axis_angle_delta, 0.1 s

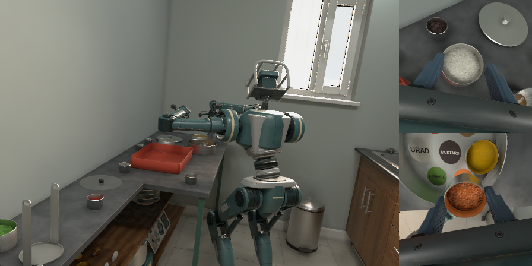R 460 118 115, 0 -1 -100, 95 -32 1, 59. L 494 398 154, 75 16 -64, 21 -98 0, 64. Base. Camera -1479 960 545, 91 -36 -20, -34 -93 10

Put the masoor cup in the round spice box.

right position: 0.0 -0.1 0.0; rotation: 0.87 -0.48 -0.13 0.1; gripper: 5.1
left position: 0.0 0.0 0.0; rotation: 0.60 0.04 -0.80 0.1
base: 0.0 0.0 0.0
